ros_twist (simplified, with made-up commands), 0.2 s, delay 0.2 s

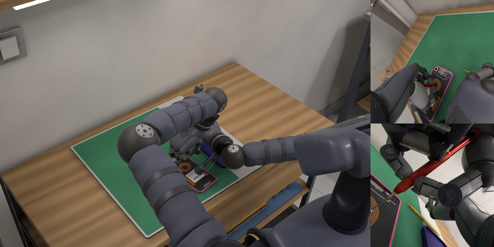R 688 13 835, 77 -5 -64, 62 31 73, 0, tips 35 65 102, 21 42 64, 5 40 64, -10 38 59, -22 38 55. L 556 85 845, -9 -17 -98, -12 -98 18, 0, tips 18 -36 107, 19 -57 108, 6 -45 63, -11 -43 56, -22 -42 51. Base. Camera -283 470 1796, 69 -31 -66, -39 -92 2

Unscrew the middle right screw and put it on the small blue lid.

right_twist: {linear: {x: 0.000, y: 0.000, z: 0.000}, angular: {x: 0.00, y: 0.00, z: 0.00}}
right_gripper: {position: 0.000}
right_thumb: {thumb_x: 0.000, thumb_y: 0.000, thumb_z: 0.000}
right_index: {index_x: 0.000, index_y: 0.000, index_z: 0.000}
right_middle: {middle_x: 0.000, middle_y: 0.000, middle_z: 0.000}
right_ring: {ring_x: 0.000, ring_y: 0.000, ring_z: 0.000}
right_little: {little_x: 0.000, little_y: 0.000, little_z: 0.000}
left_twist: {linear: {x: 0.001, y: 0.001, z: 0.015}, angular: {x: 0.00, y: 0.01, z: -0.03}}
left_gripper: {position: 0.000}
left_thumb: {thumb_x: 0.000, thumb_y: 0.000, thumb_z: 0.000}
left_index: {index_x: 0.000, index_y: 0.000, index_z: 0.000}
left_middle: {middle_x: 0.000, middle_y: 0.000, middle_z: 0.000}
left_ring: {ring_x: 0.000, ring_y: 0.000, ring_z: 0.000}
left_little: {little_x: 0.000, little_y: 0.000, little_z: 0.000}
cmd_vel: {linear: {x: 0.000, y: 0.000}, angular: {z: 0.00}}
